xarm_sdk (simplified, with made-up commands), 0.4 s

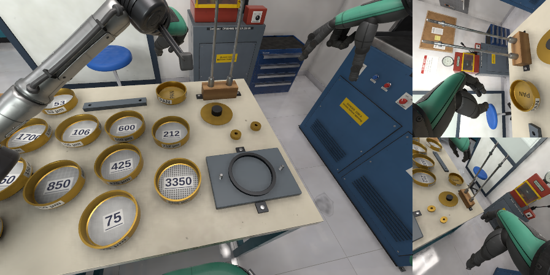R 514 -367 998, -1 -1 -100, 87 48 -1, 96, tips 15 -12 123, 24 105 124, 6 106 125, -10 40 66, -21 39 60. L 673 0 975, 56 33 -76, -64 76 -14, 19, tips 15 -30 124, 23 -64 125, 6 -64 125, -10 -40 66, -22 -39 60. Base. Camera 192 -16 1183, 62 -15 -77, -18 -98 5
right.set_servo_cartesian([514.3, -367.3, 997.5, -179.4, 0.1, 119.0])
right.set_gripper_position(850)
right.move_thumb(15.0, -12.3, 123.0)
right.move_index(23.7, 105.4, 124.3)
right.move_middle(6.1, 106.3, 125.3)
right.move_ring(-9.7, 40.4, 66.2)
right.move_little(-21.2, 39.2, 60.0)
left.set_servo_cartesian([672.6, -0.4, 975.4, -169.3, 39.4, -133.0])
left.set_gripper_position(170)
left.move_thumb(14.8, -29.8, 124.5)
left.move_index(23.3, -63.7, 125.4)
left.move_middle(6.2, -64.3, 125.3)
left.move_ring(-9.7, -40.2, 66.1)
left.move_little(-21.6, -39.1, 59.7)
base.move(0.0, 0.0, 0.0)

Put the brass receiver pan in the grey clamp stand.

right.move_thumb(14.9, -12.0, 123.1)
right.move_index(23.8, 105.4, 124.3)
right.move_middle(5.4, 106.3, 125.3)
right.move_ring(-9.7, 40.6, 66.1)
right.move_little(-20.9, 38.3, 60.6)
left.set_servo_cartesian([700.8, -6.2, 947.5, -172.2, 22.8, -128.0])
left.set_gripper_position(171)
left.move_thumb(14.8, -29.5, 124.6)
left.move_index(23.3, -63.9, 125.4)
left.move_middle(5.9, -64.0, 125.8)
left.move_ring(-9.7, -40.2, 66.2)
left.move_little(-21.4, -39.1, 59.8)
base.move(0.0, 0.1, 0.0)
